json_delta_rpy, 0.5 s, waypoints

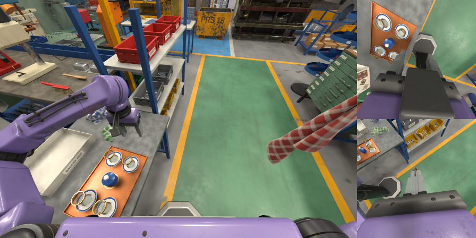R 365 -512 1398, 54 45 -71, 72 -68 12, 2. L 398 189 1133, 0 0 -100, -1 -100 0, 57. Base. Head 0 50. Camera 127 -1 1542, 64 0 -77, 0 -100 0

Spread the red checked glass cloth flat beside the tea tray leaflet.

{"right": {"position": {"x": 0.8, "y": 1.4, "z": 0.2}, "rotation": {"roll": -0.1, "pitch": 0.0, "yaw": 0.3}}, "left": {"position": {"x": 0.0, "y": 2.0, "z": 0.0}, "rotation": {"roll": -0.4, "pitch": 0.0, "yaw": 0.5}}, "base": {"forward": -24.3, "left": 0.3, "turn_left": -0.7}}
